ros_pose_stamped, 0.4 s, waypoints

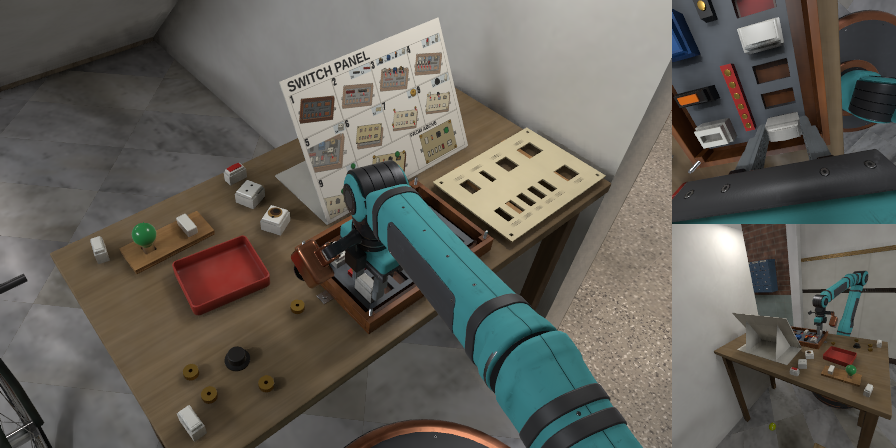R 328 -157 888, 0 -1 -100, -98 22 0, 43. Base. Camera -13 387 1710, 42 -55 -72, -78 -62 2
pose: {position: {x: 0.3284, y: -0.1565, z: 0.8885}, orientation: {x: 0.624, y: -0.781, z: 0.003, w: 0.000}}
gripper: {position: 0.0430}
base: {forward: 0.0000, left: 0.0000, turn_left: 0.000}

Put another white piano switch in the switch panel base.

pose: {position: {x: 0.3287, y: -0.1560, z: 0.8768}, orientation: {x: 0.624, y: -0.781, z: 0.004, w: 0.000}}
gripper: {position: 0.0340}
base: {forward: 0.0000, left: 0.0001, turn_left: 0.000}
